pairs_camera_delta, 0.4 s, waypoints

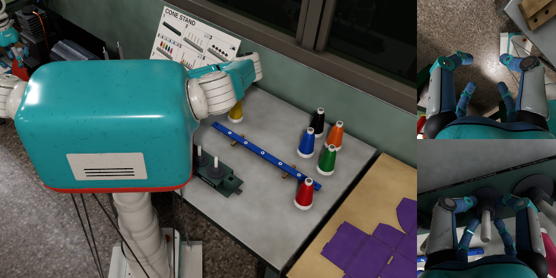R -149 -20 1480, 2 69 72, 20 -71 68, 42, tips 0 -28 123, 27 0 123, 0 27 122, -27 0 123. L -657 -269 1360, 1 69 73, 74 -49 46, 58, tips 0 35 123, 35 0 123, 0 -36 123, -36 0 123. Base. Camera 1116, -1 -69 -72

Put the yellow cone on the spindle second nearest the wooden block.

R: position x=+11 y=-53 z=-45 rotation rx=-0.1 ry=+0.0 rz=+0.0 grip=+19 thumb thumb_x=+0 thumb_y=-8 thumb_z=+1 index index_x=+10 index_y=+0 index_z=+0 middle middle_x=+0 middle_y=+10 middle_z=+1 ring ring_x=-9 ring_y=+0 ring_z=+0 | L: position x=+0 y=+0 z=+0 grip=+1 thumb thumb_x=+0 thumb_y=+1 thumb_z=+0 index index_x=+1 index_y=+0 index_z=+0 middle middle_x=+0 middle_y=+0 middle_z=+0 ring ring_x=+0 ring_y=+0 ring_z=+0
